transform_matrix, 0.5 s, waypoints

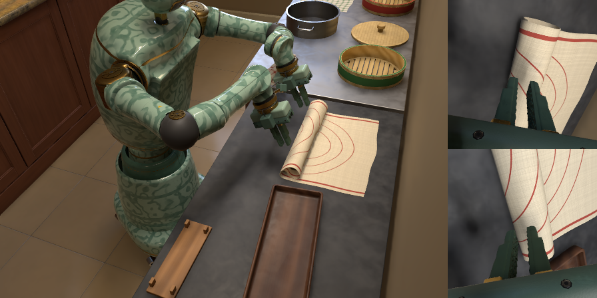R 582 -108 73, 44 -1 -90, 90 -1 44, 14. L 584 101 74, 45 -1 -89, 89 0 45, 13. Base. Camera 817 -1005 865, -33 67 -66, 92 40 -5
right matrix: 0.012 0.899 0.439 0.582 1.000 -0.008 -0.010 -0.108 -0.005 0.439 -0.899 0.073; gripper: 0.014
left matrix: 0.005 0.892 0.451 0.584 1.000 0.000 -0.010 0.101 -0.009 0.451 -0.892 0.074; gripper: 0.013
base: 0.000 0.000 0.000

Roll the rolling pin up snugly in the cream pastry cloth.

right matrix: 0.013 0.892 0.451 0.576 1.000 -0.008 -0.013 -0.109 -0.008 0.451 -0.892 0.040
left matrix: 0.006 0.891 0.454 0.575 1.000 -0.003 -0.006 0.100 -0.004 0.454 -0.891 0.041
